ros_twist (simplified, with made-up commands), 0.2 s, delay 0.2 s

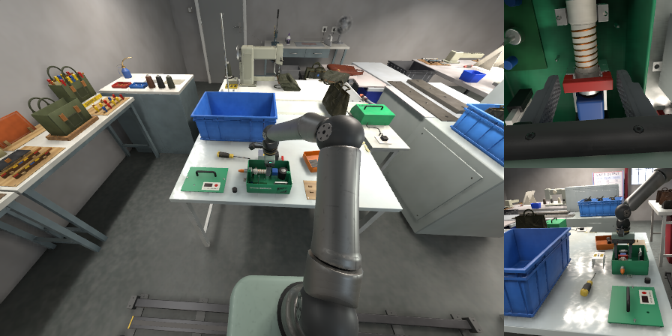R 626 82 57, 0 0 -100, 100 -2 0, 60. Base. Camera 13 152 704, 69 2 -72, 2 -100 0

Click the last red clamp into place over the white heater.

twist: {linear: {x: 0.010, y: -0.003, z: 0.088}, angular: {x: 0.00, y: 0.00, z: 0.00}}
gripper: {position: 0.060}
cmd_vel: {linear: {x: 0.000, y: 0.000}, angular: {z: 0.00}}
